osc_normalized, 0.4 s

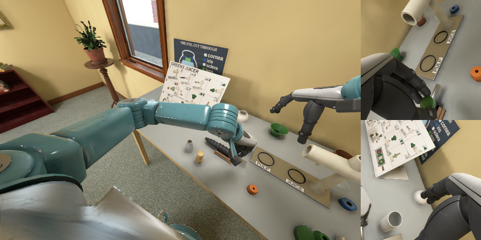R 487 -123 295, 0 0 -100, 87 49 0, 96, tips 15 -12 123, 21 106 124, 4 106 125. L 428 -40 138, 0 0 -100, -71 71 0, 18, tips 15 -28 125, 22 -61 126, 4 -61 125. Base. Camera 128 38 543, 63 33 -70, 46 -89 0

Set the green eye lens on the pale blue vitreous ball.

[0.000, 0.000, 0.000, 0.000, 0.000, 0.000, -1.00, 0.000, 0.000, 0.000, 0.000, 0.000, 0.000, 0.000, 0.000, 0.000, 0.251, 0.640, 0.096, -0.006, -0.001, 0.317, 0.93, 0.000, 0.000, 0.000, -0.005, 0.006, -0.007, 0.000, 0.000, 0.000, 0.000, 0.000, 0.000]
